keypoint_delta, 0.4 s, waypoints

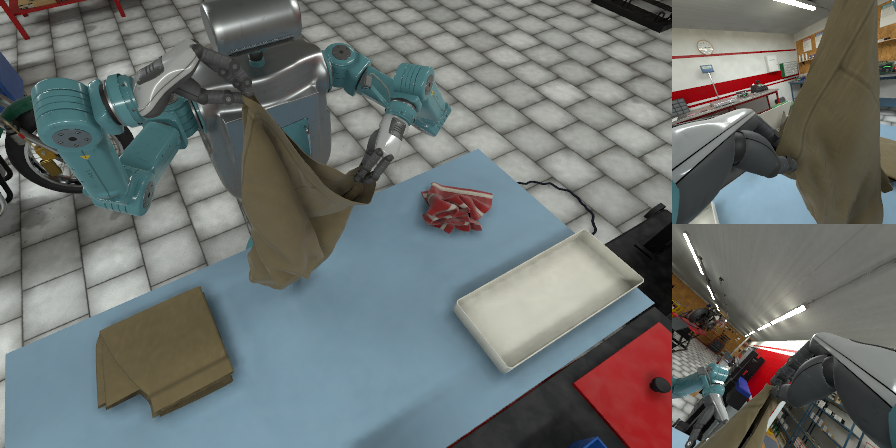R -143 308 471, 77 57 28, 54 -82 19, 0, tips 12 36 124, 21 46 124, 8 49 126. L 39 559 535, -54 80 -24, -6 25 97, 0, tips 14 -39 125, 20 -51 125, 4 -48 126. Base. Camera 956, -2 81 59, 100 2 0

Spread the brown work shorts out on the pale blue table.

R478507495510501451512501445t506530487i497484491m497489494 L505464514534509465538500459t505468484i499519490m501511494 B500501500
